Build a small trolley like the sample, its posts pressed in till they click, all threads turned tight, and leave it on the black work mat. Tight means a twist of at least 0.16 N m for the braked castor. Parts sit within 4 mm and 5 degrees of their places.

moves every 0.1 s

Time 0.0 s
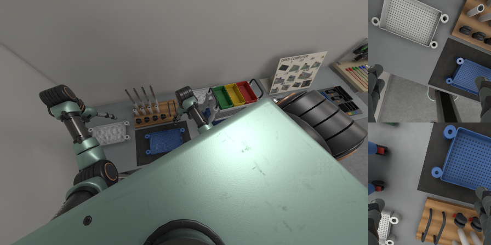C566 R501681343500600500414500449126t500425646i512574647m488574647e541628274 L390648316500600500586500551126t500575645i512426647m488426647e428615250 E469565

R500499499 L501499499
Rt500498499i500503499m500503499
Rt500490494i500510495m500510495
Rt500481487i500520488m500520488
R501499499t500477483i500524484m500524484
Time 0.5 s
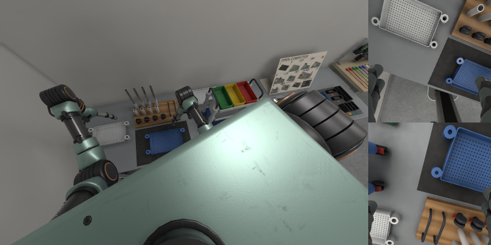C566 R501681343500600500414500449126t500413638i512586640m488586640e541628274 L390648316500600500586500551126t500575645i512426647m488426647e428615250 E469565

Rt500481485i500520486m500520486
hold
hold
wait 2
Lt500502499i500498499m500498499
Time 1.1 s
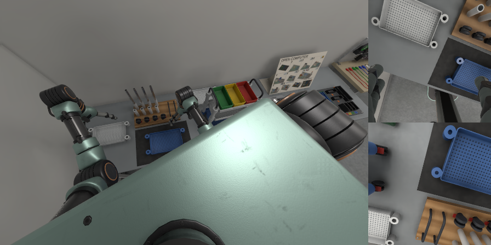C566 R501681343500600500414500449126t500398626i512602629m488602629e541628274 L390648316500600500586500551126t500575645i512426647m488426647e428615250 E469565

Lt500510494i500490495m500490495
Lt500519488i500480489m500480489
Lt500523483i500475484m500475484
Lt500518485i500480486m500480486
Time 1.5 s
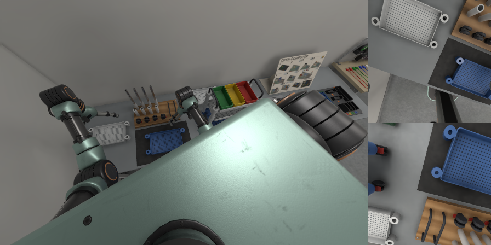C566 R501681343500600500414500449126t500398626i512602629m488602629e541628274 L390648316500600500586500551126t500595633i512405635m488405635e428615250 E469565

Lt500511490
hold
hold
L501500498501501500500t500499501i500501500m500501500
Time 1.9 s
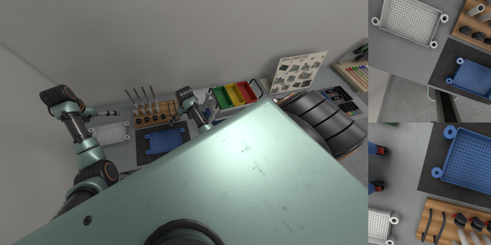C566 R501681343500600500414500449126t500398626i512602629m488602629e541628274 L390648316500600500586500551126t500602626i512398629m488398629e428615250 E469565

L504507493502506501500t500491508i500510506m500510506
L508515485504512502500t500488510i500513508m500513508
L513522476506520502500t500488510i500513509m500513509
L518525467507526502500t500487510i500511508m500511508
